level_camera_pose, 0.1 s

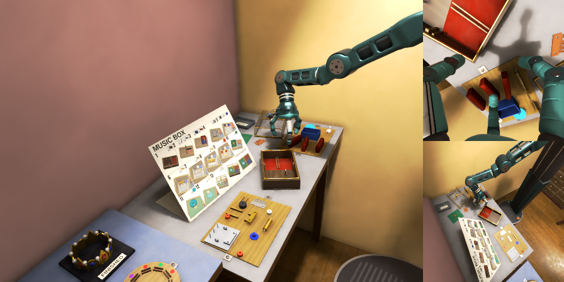R 269 636 1145, 0 100 0, 5 0 100, 93, tips 0 -59 153, 46 26 153, -46 26 153. Base. Camera 734, -5 48 87, 99 10 0
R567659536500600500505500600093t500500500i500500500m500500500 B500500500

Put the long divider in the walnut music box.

R568659540500600500534500594075t500508500i490494500m510494500
